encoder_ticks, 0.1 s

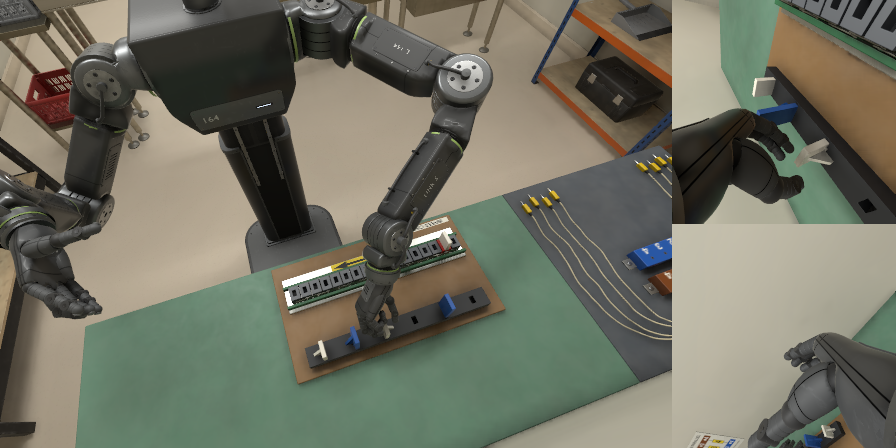R joints 14 38 17 133 68 -63 103, 483 -219 397, 36 93 9, 89 -32 -32, 81, tips 13 -10 103, 18 89 104, 3 90 105, -11 90 102, -24 88 86. L joints 84 43 -109 96 49 -35 -18, 604 157 85, 59 33 -74, -20 95 26, 25, tips 12 -20 104, 20 -58 105, 5 -58 105, -8 -34 55, -18 -33 50. Torso joints 796. Base. Camera 734 46 751, -50 11 -86, 31 95 -5
2211,2475,2237,3564,2827,1336,3223,81,13,-10,103,18,89,104,3,90,105,-11,90,102,-24,88,86,3005,2532,813,3141,2609,1655,1838,25,12,-20,104,20,-58,105,5,-58,105,-8,-34,55,-18,-33,50,796,0,0,2048

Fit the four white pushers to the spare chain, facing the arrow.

2204,2472,2238,3564,2826,1339,3217,81,13,-10,103,18,89,104,3,90,105,-11,90,102,-24,88,86,2968,2520,813,3113,2570,1682,1855,21,13,-23,105,20,-54,105,5,-55,105,-8,-34,55,-17,-33,49,799,0,0,2048
